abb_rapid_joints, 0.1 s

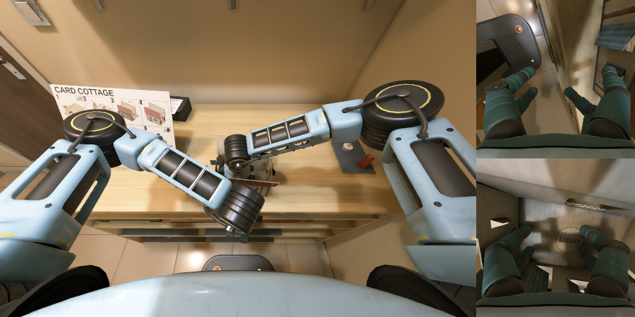R joints 97 12 -117 103 -101 63 1, 420 5 20, 19 1 -98, 7 -100 0, 71, tips 19 -44 132, 19 44 131, -19 46 131, -19 -44 131. L joints 85 13 -104 130 -114 86 105, 261 -13 54, 18 -3 -98, 95 -27 18, 95, tips 22 73 128, 19 -38 131, -19 -38 131, -19 23 131. Torso joints 662. Base. Head 0 54. Camera 124 0 553, 59 0 -81, 0 -100 0
T_ROB_R: MoveAbsJ [97.3,12.2,-117.3,103.1,-101.2,62.9,0.7], vmax, fine, tool0;
T_ROB_R: g_MoveTo 71.2;
T_ROB_R: Set_thumb [18.6,-43.8,131.6];
T_ROB_R: Set_index [18.6,43.6,131.4];
T_ROB_R: Set_middle [-18.6,45.8,130.9];
T_ROB_R: Set_ring [-18.6,-44.3,130.8];
T_ROB_L: MoveAbsJ [84.9,12.9,-103.6,130.4,-113.6,85.7,104.5], vmax, fine, tool0;
T_ROB_L: g_MoveTo 94.6;
T_ROB_L: Set_thumb [22.0,73.3,127.6];
T_ROB_L: Set_index [18.6,-37.6,131.1];
T_ROB_L: Set_middle [-18.6,-37.7,130.7];
T_ROB_L: Set_ring [-18.6,22.7,131.2];
Set_torso [661.8];
Set_base [0.0,0.0,0.0];
Set_head [0.0,53.9];

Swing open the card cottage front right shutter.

T_ROB_R: MoveAbsJ [96.7,11.8,-118.1,102.9,-102.5,62.5,1.4], vmax, fine, tool0;
T_ROB_R: g_MoveTo 71.5;
T_ROB_R: Set_thumb [18.6,-43.9,131.5];
T_ROB_R: Set_index [18.6,43.1,131.4];
T_ROB_R: Set_middle [-18.6,43.3,131.7];
T_ROB_R: Set_ring [-18.6,-43.8,131.6];
T_ROB_L: MoveAbsJ [83.2,7.0,-102.7,127.0,-115.3,88.8,115.3], vmax, fine, tool0;
T_ROB_L: g_MoveTo 94.4;
T_ROB_L: Set_thumb [22.0,73.4,127.5];
T_ROB_L: Set_index [18.6,-37.4,130.9];
T_ROB_L: Set_middle [-18.6,-37.4,130.7];
T_ROB_L: Set_ring [-18.6,22.4,131.1];
Set_base [0.0,0.1,0.0];
